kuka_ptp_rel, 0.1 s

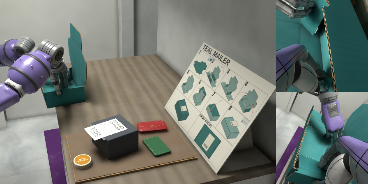R joints 71 37 -34 104 75 -84 -38, 502 -114 69, 6 -2 -100, 19 98 -1, 29, tips 15 25 123, 21 67 125, 4 71 124, -13 69 122. L joints 53 25 -39 119 10 -74 -20, 536 83 30, 52 35 -78, -55 83 0, 0, tips 13 -39 124, 22 -50 126, 3 -51 124, -12 -52 121. Torso joints 377. Base. Camera 452 -1326 633, 27 86 -44, 95 -30 0

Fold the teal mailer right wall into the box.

R: PTP_REL {A1 1.26, A2 -1.19, A3 -0.36, A4 -3.71, A5 2.50, A6 -1.57, A7 -4.55}
R: GRIP(26.6)
